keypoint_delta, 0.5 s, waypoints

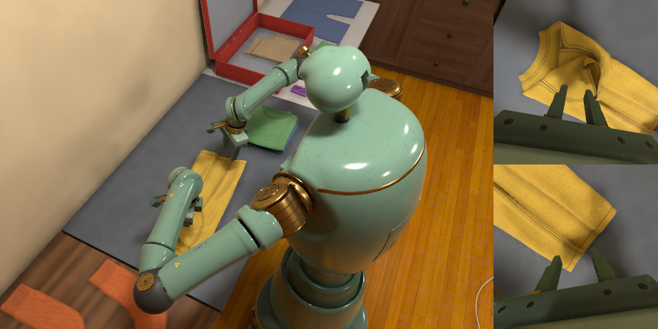R -49 1002 875, -16 99 2, -51 -10 86, 50. L -171 1005 606, -9 99 10, 3 -10 99, 30. Base. Camera 1862, 1 78 63, 100 -1 0

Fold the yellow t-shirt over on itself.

R508502505490497491517503504 L502508509527506479493497486 B500500500
